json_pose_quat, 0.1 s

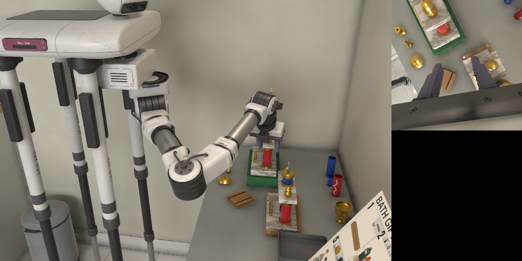R 637 87 224, 11 42 -90, 97 -24 1, 49. Base. Camera 625 -1096 856, -19 88 -44, 98 20 -3
{"arm": {"position": [0.637, 0.087, 0.224], "rotation": [0.133, -0.768, -0.600, -0.178], "gripper": 0.049}, "base": [0.000, 0.000, 0.000]}

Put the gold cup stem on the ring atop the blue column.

{"arm": {"position": [0.605, 0.129, 0.218], "rotation": [0.135, -0.768, -0.601, -0.177]}}
